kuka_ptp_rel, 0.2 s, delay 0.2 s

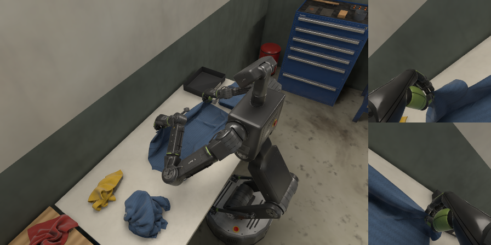R joints 21 56 -46 124 0 -64 70, 479 -250 73, 35 -3 -94, 93 -8 35, 1, tips 16 42 123, 21 58 125, 4 58 125, -13 53 122, -28 55 109. L joints 42 45 -46 127 21 -86 57, 499 185 178, 26 0 -96, -96 -2 -26, 0, tips 15 -43 122, 21 -58 124, 4 -58 124, -12 -55 122, -28 -57 109. Torso joints 438. Base. Camera -274 885 1294, 45 -52 -73, -80 -60 -6

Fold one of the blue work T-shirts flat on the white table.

R: PTP_REL {A1 -2.72, A2 0.55, A3 0.25, A4 0.47, A5 -4.57, A6 1.92, A7 2.54}
R: GRIP(0.0)
L: PTP_REL {A1 -3.49, A2 0.40, A3 -1.36, A4 2.74, A5 -5.97, A6 -0.95, A7 3.42}
